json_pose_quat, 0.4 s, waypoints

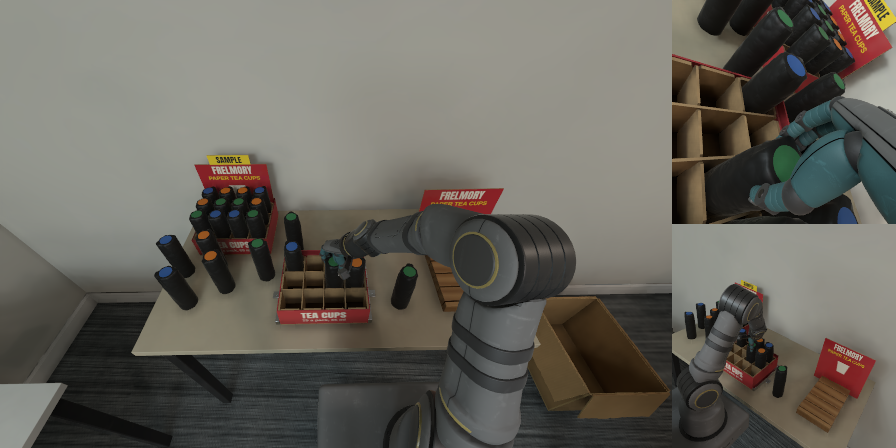R 471 156 921, 1 0 -100, 71 70 1, 36, tips 13 13 105, 18 61 105, 4 63 106. Base. Camera 21 157 1541, 70 -2 -71, -2 -100 0
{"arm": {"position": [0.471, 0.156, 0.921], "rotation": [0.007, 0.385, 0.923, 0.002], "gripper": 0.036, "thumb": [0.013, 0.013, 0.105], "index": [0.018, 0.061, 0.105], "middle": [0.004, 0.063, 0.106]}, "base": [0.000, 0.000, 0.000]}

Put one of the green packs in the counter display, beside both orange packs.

{"arm": {"position": [0.471, 0.156, 0.918], "gripper": 0.041, "thumb": [0.013, 0.010, 0.105], "index": [0.018, 0.065, 0.105], "middle": [0.004, 0.066, 0.106]}}
